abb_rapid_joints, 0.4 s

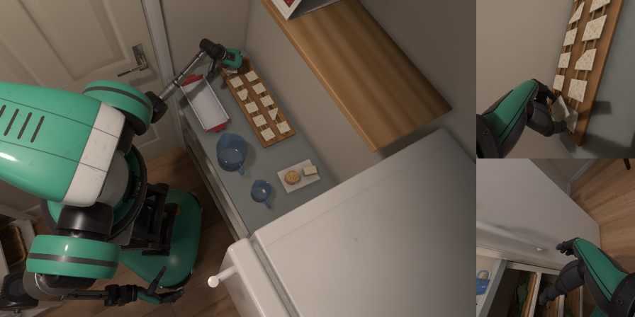R joints -51 16 -1 88 -1 37 113, 186 -235 766, 68 73 -11, 66 -67 -36, 96, tips 15 -12 123, 21 106 124, 4 106 125, -13 107 122, -28 104 102. L joints 2 25 55 85 31 -68 -62, 319 696 906, -4 39 -92, -100 -1 4, 30, tips 15 -15 125, 15 -77 126, 6 -44 70, -10 -41 62, -21 -40 57. Torso joints 366. Base. Camera 348 -225 2089, 3 37 -93, 99 9 7
T_ROB_R: MoveAbsJ [-51.0,15.6,-1.0,88.4,-0.9,37.5,112.8], vmax, fine, tool0;
T_ROB_R: g_MoveTo 96.0;
T_ROB_R: Set_thumb [15.0,-12.1,123.1];
T_ROB_R: Set_index [21.1,105.7,124.2];
T_ROB_R: Set_middle [4.0,106.3,125.3];
T_ROB_R: Set_ring [-12.5,106.7,121.6];
T_ROB_R: Set_little [-28.1,104.4,102.2];
T_ROB_L: MoveAbsJ [2.0,25.1,54.8,84.8,30.9,-68.2,-61.9], vmax, fine, tool0;
T_ROB_L: g_MoveTo 30.4;
T_ROB_L: Set_thumb [15.0,-14.9,124.7];
T_ROB_L: Set_index [14.7,-76.6,125.8];
T_ROB_L: Set_middle [6.0,-43.9,70.5];
T_ROB_L: Set_ring [-9.7,-41.1,62.4];
T_ROB_L: Set_little [-21.4,-39.8,56.5];
Set_torso [365.8];
Set_base [0.0,0.0,0.0];

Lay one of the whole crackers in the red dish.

T_ROB_R: Set_thumb [14.9,-12.0,123.1];
T_ROB_L: MoveAbsJ [-9.9,23.1,59.5,93.5,50.5,-79.0,-82.9], vmax, fine, tool0;
T_ROB_L: g_MoveTo 15.5;
T_ROB_L: Set_thumb [15.0,-17.9,124.5];
T_ROB_L: Set_index [15.0,-73.1,125.6];
T_ROB_L: Set_middle [6.0,-43.8,71.2];
T_ROB_L: Set_ring [-9.8,-41.2,62.3];
T_ROB_L: Set_little [-20.9,-40.0,57.2];
Set_base [0.1,-0.1,0.0];
